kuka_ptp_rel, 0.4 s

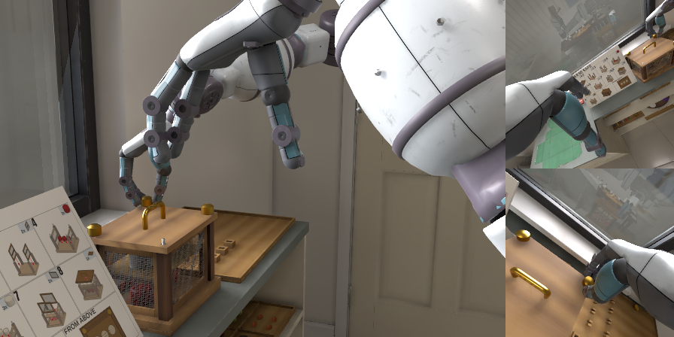R joints 138 23 -111 93 75 -61 72, 830 33 190, -4 0 -100, 100 8 -4, 17, tips 21 38 153, 34 77 155, 9 74 155. L joints 12 79 65 120 90 -103 19, 460 545 410, 0 1 -100, -100 2 0, 119, tips 21 14 152, 30 -130 154, 6 -130 154. Torso joints 426. Base. Camera 230 1171 543, 30 -93 -23, -95 -31 0

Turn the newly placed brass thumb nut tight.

R: PTP_REL {A1 0.12, A2 -9.74, A3 -1.56, A4 -8.13, A5 5.48, A6 -22.71, A7 37.02}
R: GRIP(2.4)
L: PTP_REL {A1 -0.13, A2 0.08, A3 -0.20, A4 0.19, A5 -0.07, A6 0.16, A7 0.21}
SET_torso({t1 1.4})
